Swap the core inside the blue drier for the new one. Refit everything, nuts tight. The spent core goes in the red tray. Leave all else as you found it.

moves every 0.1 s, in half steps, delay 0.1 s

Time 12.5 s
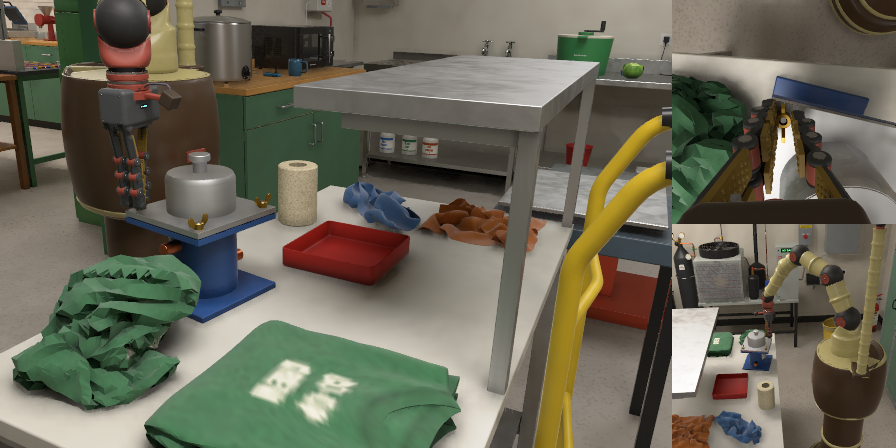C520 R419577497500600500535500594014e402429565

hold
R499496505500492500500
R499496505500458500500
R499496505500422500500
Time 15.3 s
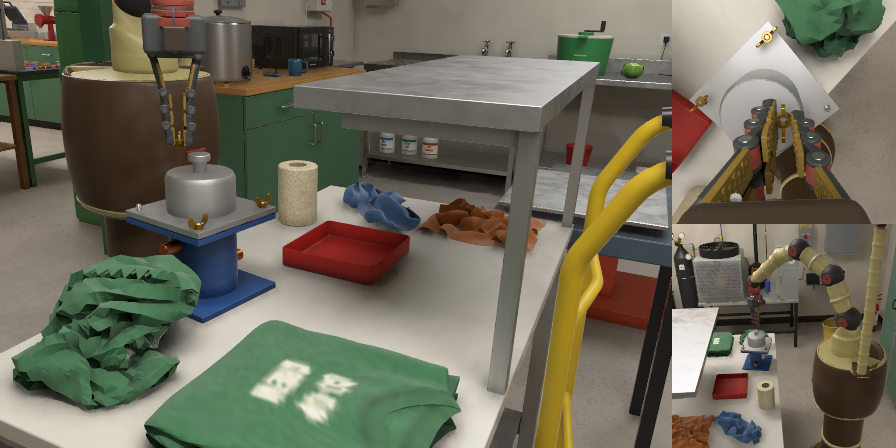C520 R442550493499600500403499475013e409419574

R613550482
R602568484
R594582486498504497500
R582596489496510498500
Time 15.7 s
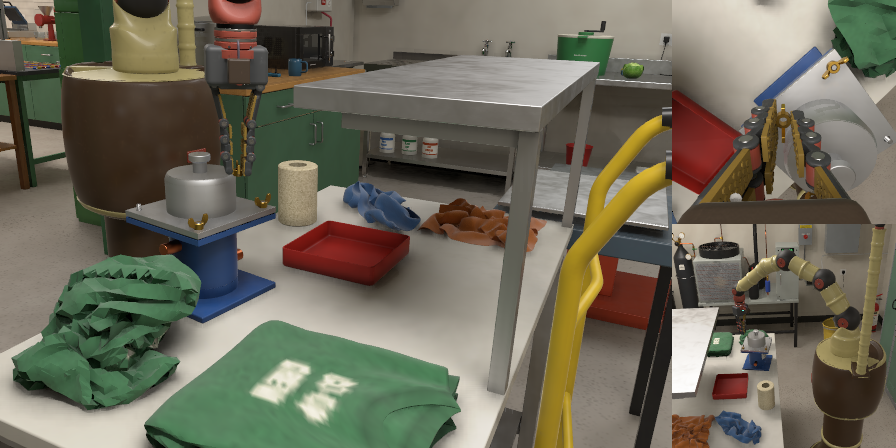C520 R463559489499600501403499475013e422432567

R572604488496518498500
R560610492497522499500
R550616494499524498500
R539620496498524497500
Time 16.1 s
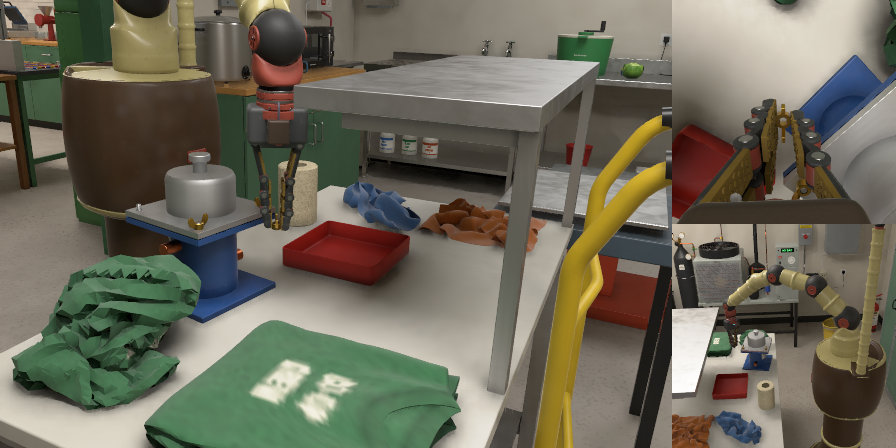C520 R480584486499600501401499487013e433451560

R526620496496524498500
R515608498496522498500
R508590502496518498500
R502564503497512499500
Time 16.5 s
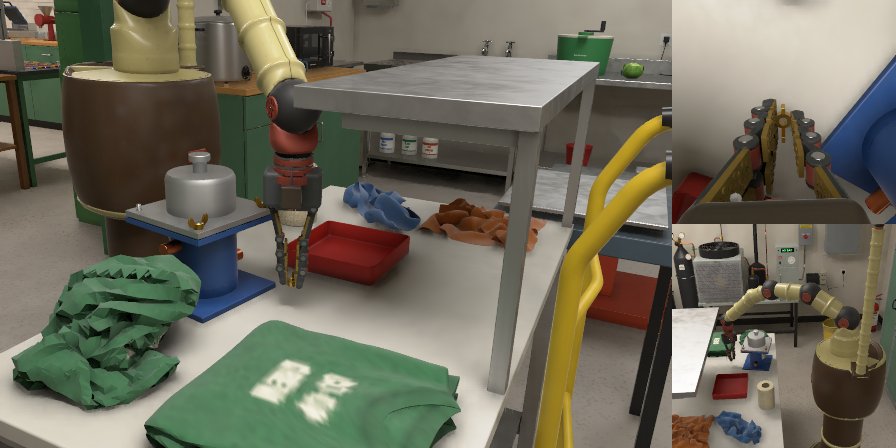C520 R485608485499600501400499503013e439472556

R499544503499506498515
R499522503
R499508503
hold
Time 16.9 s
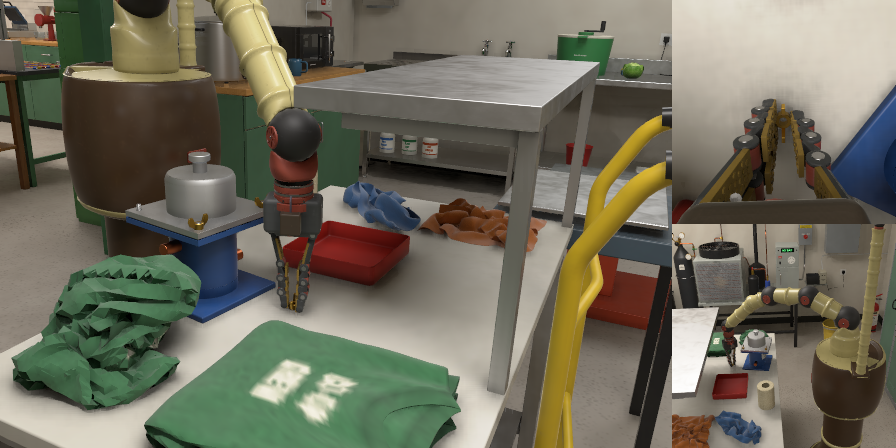C520 R485617485500600501400500507014e440481555

hold
hold
hold
hold
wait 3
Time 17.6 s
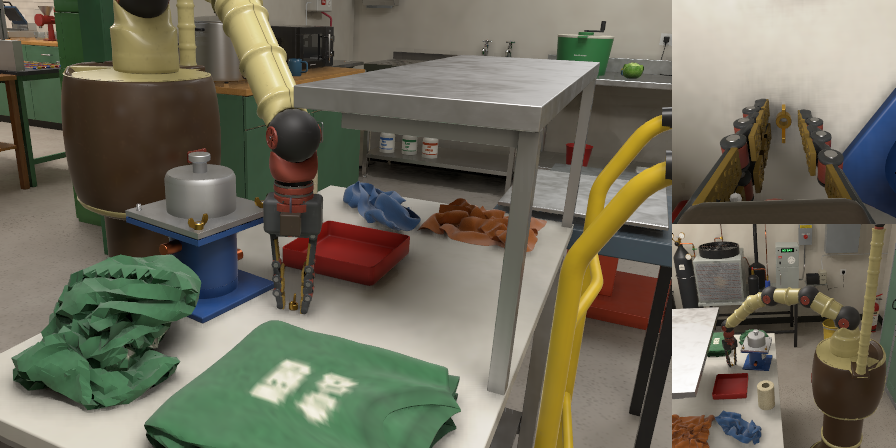C520 R485617485500600500400500507029e440482555

R498496504
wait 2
R499494503
hold
R499490503
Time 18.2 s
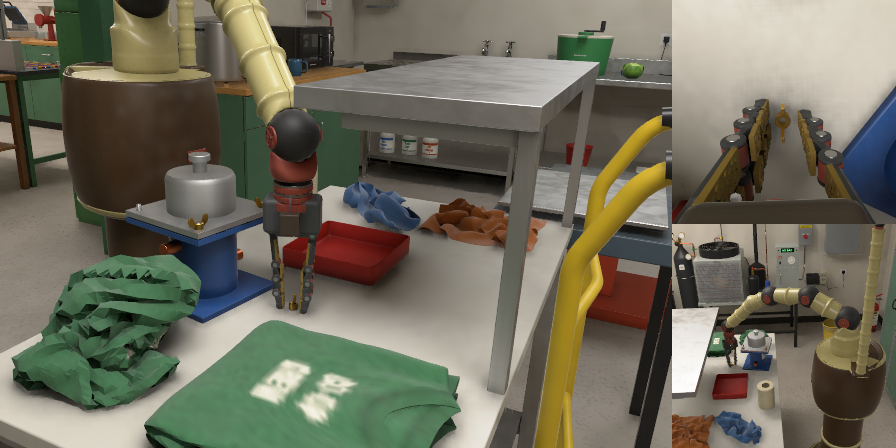C520 R485617485500600500400500507029e440481555

R498466504498498501500
R496434505498492501510
R492400514500474500500
R485382525502454499500
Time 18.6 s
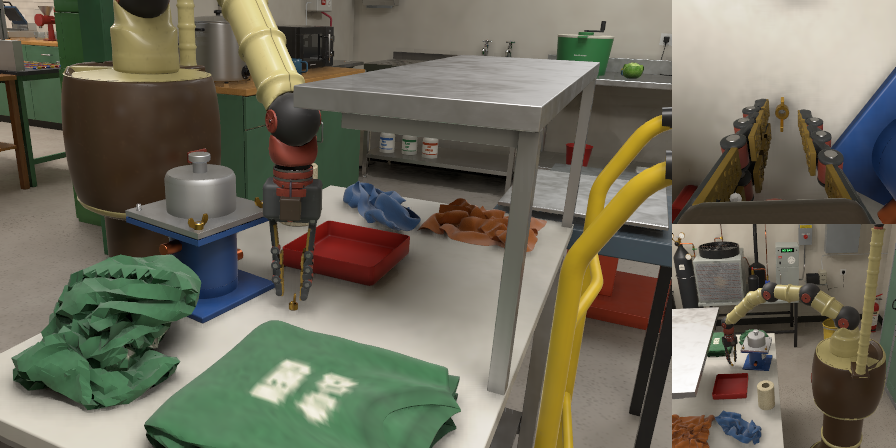C520 R485608485500600500400500503029e440475556

R481370530500444500500
R476370535501442502500
R477372537501440502500
R476374538503440501500
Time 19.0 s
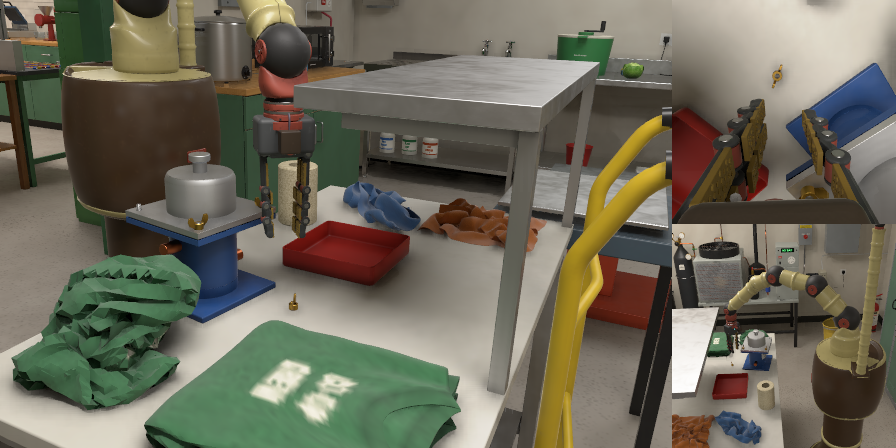C520 R481583491501600499407500464039e435452562

R473376541504442502500
R472382542504444502500
R475404540501452502500
R476432538501462502500
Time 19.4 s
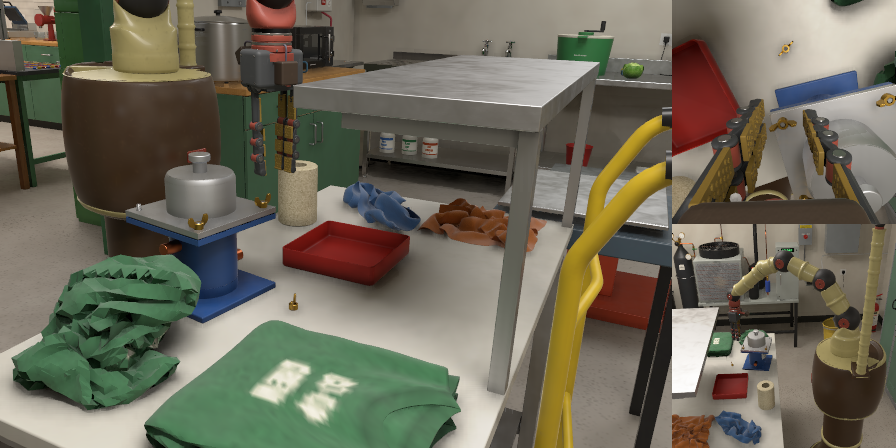C520 R476561498501600499426500433039e429431572

R479474531503470501500
R484512524503474501500
R490538515501478502500
R496540509501480502500
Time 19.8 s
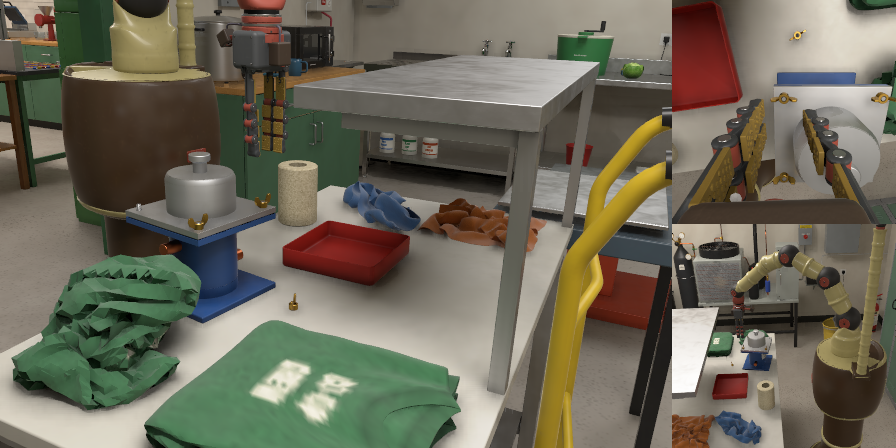C520 R471556505501600500446500416039e425424577

R499524505500488500500
hold
hold
R498494504500500500500
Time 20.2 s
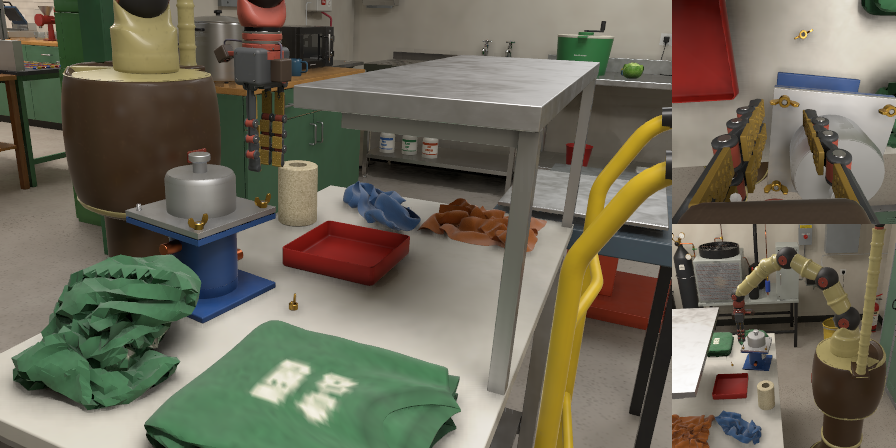C520 R471561505500600500452500412039e426426576

R500500504500498500500
R513514511500490500500
R526528520500480500500
R534544526500474500500
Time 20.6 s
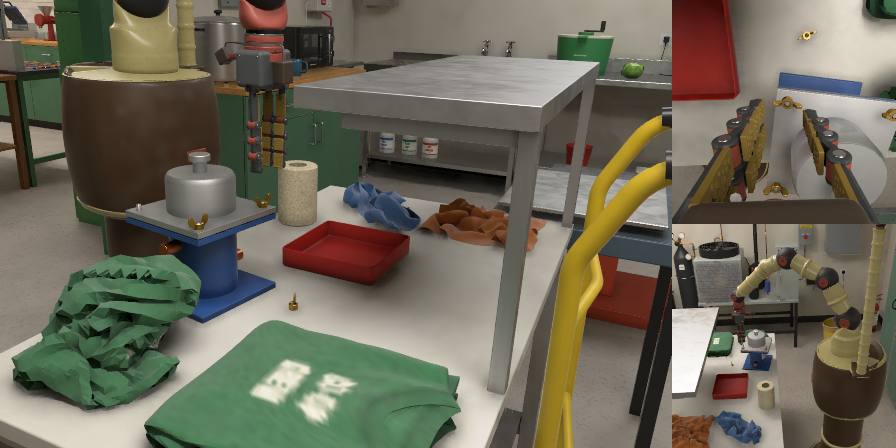C520 R473563506500600500456500410039e427427576

R535550528500474500500
R522548522500482500500
R508536514
R487518529499498498500
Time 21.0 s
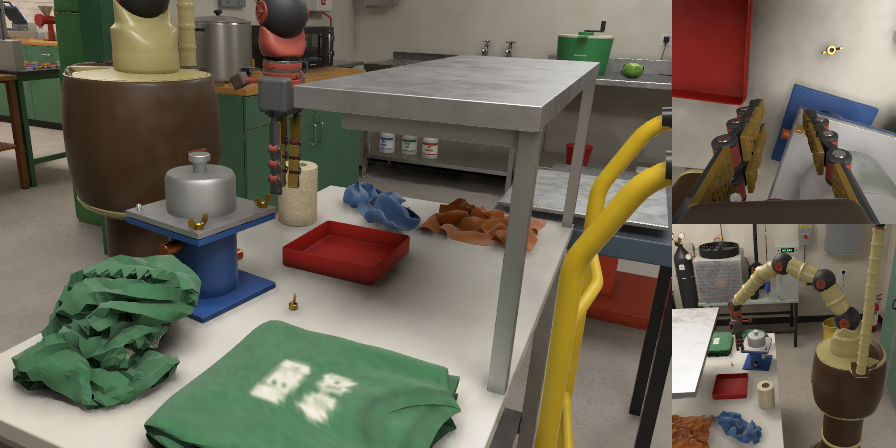C520 R479573510500600500470500405039e432433575

R473502544
R466490529
R464486502
R464474475
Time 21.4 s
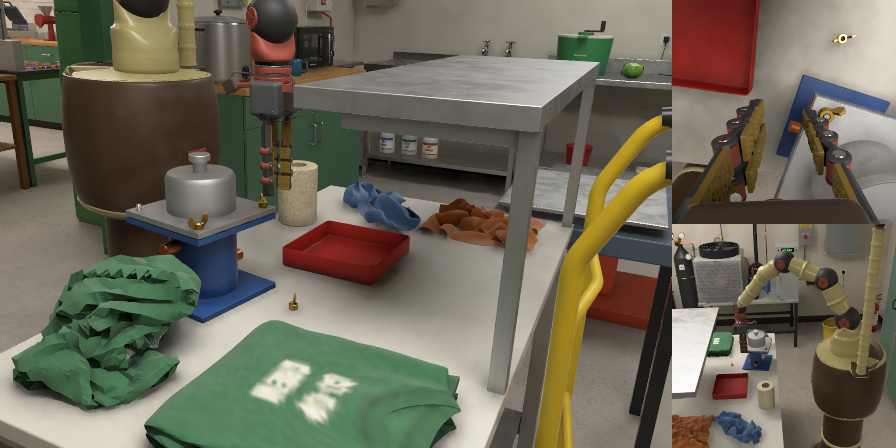C520 R474574516501600500471500404038e431430577

R468468461
R482492462
R503524473
R532528483
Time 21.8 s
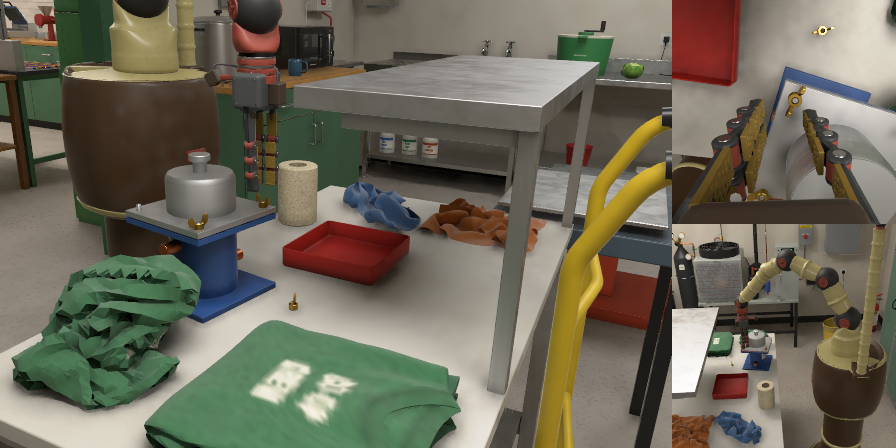C520 R469572508501600500471501404039e427429574

R554510494
R551496512
R529494534
R498494552
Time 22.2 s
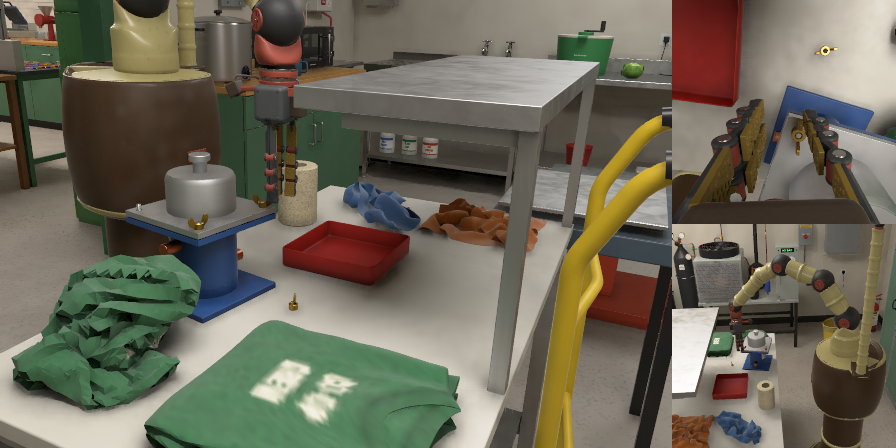C520 R477575507500600500471500404039e432435572

R476494558
R465490535
R463486503
R463474473
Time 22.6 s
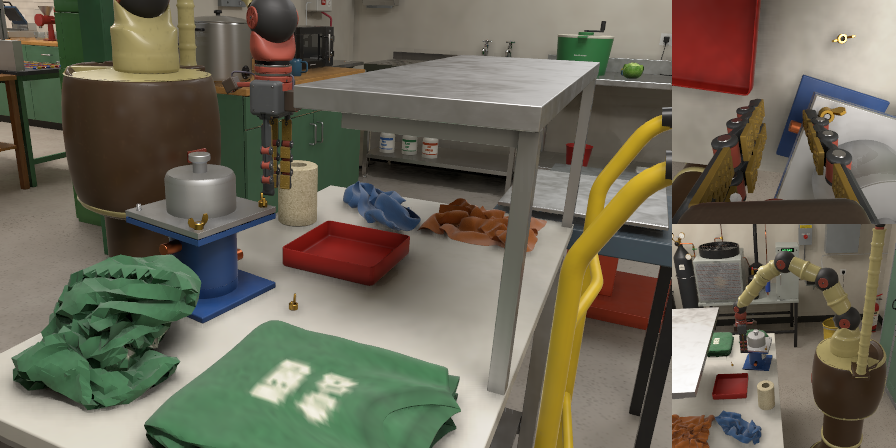C520 R474574516501600499471500404038e431430577

R468470461
R482494462
R501524474
R532528483
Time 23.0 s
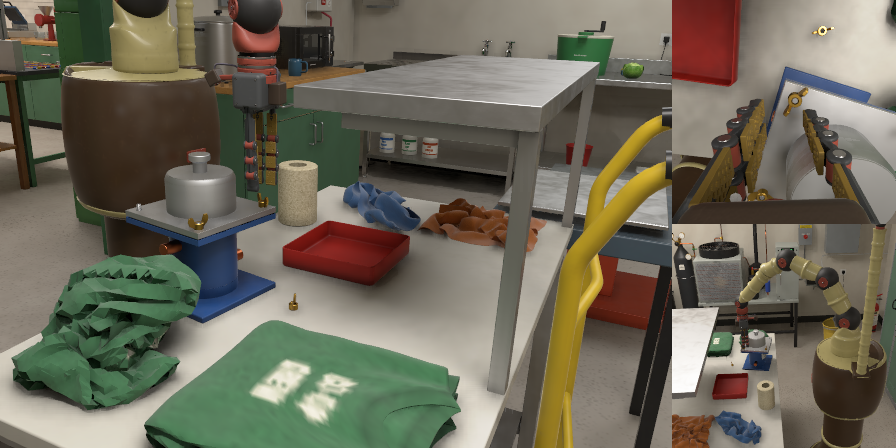C520 R469572508501600500471501404039e427429574

R556510493
R551496512
R529492534
R498494552
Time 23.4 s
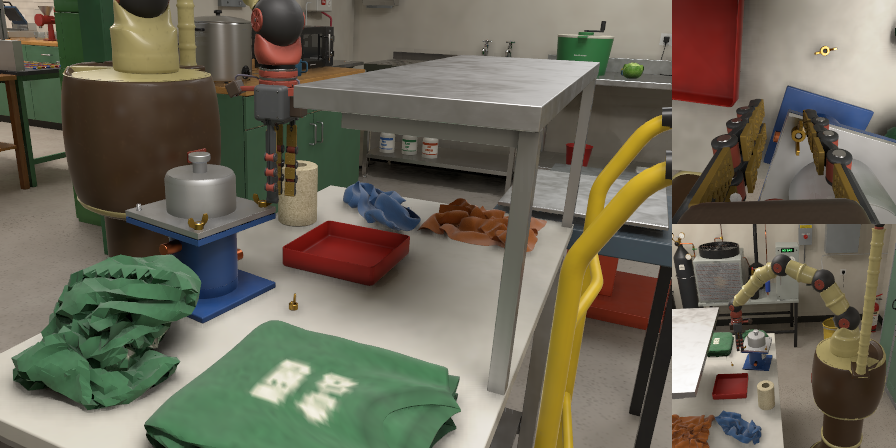C520 R477575507500600500471500404039e432435572

R476494558
R463492536
R462486502
R463474473
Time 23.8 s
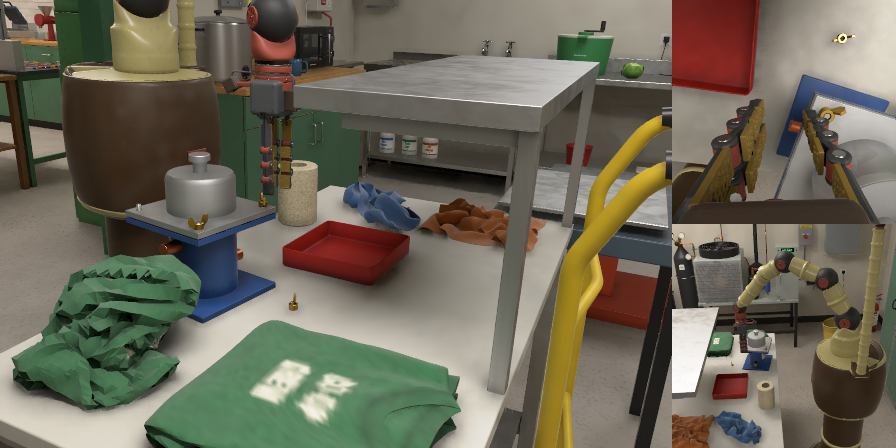C520 R474574516500600499471500404038e431430577

R469468463
R483494464
R503524473
R532528483
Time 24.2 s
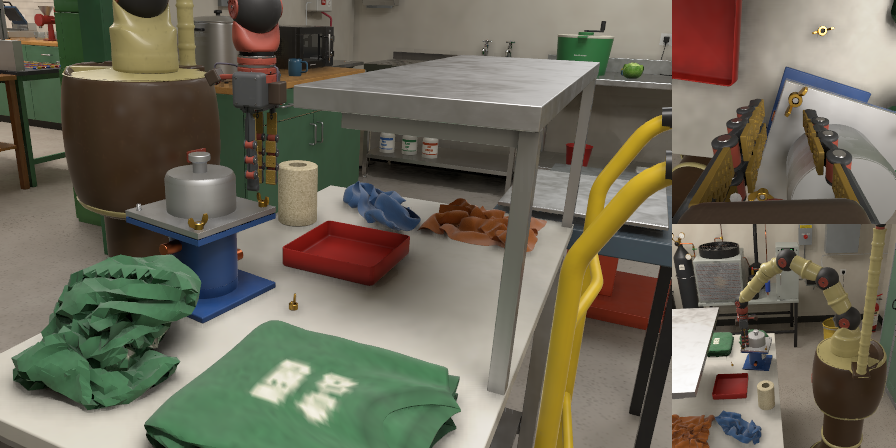C520 R469570509501600500471500404039e427429575

R555508491
R549496513
R529494534
R499494554
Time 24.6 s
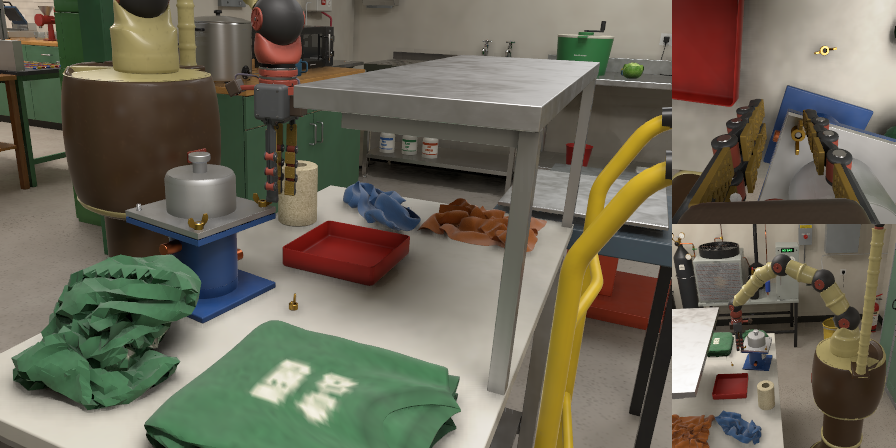C520 R478575508500600500471500404039e432435572

R476494558
R463492536
R462488502
R463474473
